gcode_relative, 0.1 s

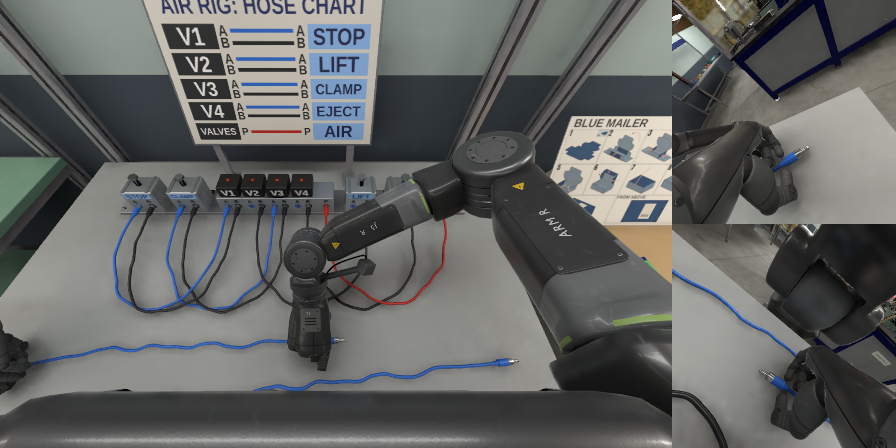R 173 32 855, 0 0 -100, -100 -4 0, 9, tips 17 30 106, 18 65 107, 6 43 74, -10 40 66, -21 39 59. L 124 618 856, -1 0 -100, 95 30 0, 9, tips 18 -30 106, 18 -65 107, 6 -44 74, -10 -40 66, -21 -39 59. Base. Head 0 54. Camera 68 3 1426, 58 0 -82, 0 -100 0

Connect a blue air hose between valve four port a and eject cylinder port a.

T1 G91 G1 X0.0 Y0.0 Z0.0 A0.0 B0.0 C0.0 S8.4
T1 M100 (thumb) 0.1 2.1 -0.1
T1 M100 (index) 0.0 -1.6 0.0
T2 G91 G1 X0.0 Y0.0 Z0.0 A0.0 B0.0 C0.0 S8.4
T2 M100 (thumb) -0.1 -2.7 0.1
T2 M100 (index) 0.7 2.8 0.3
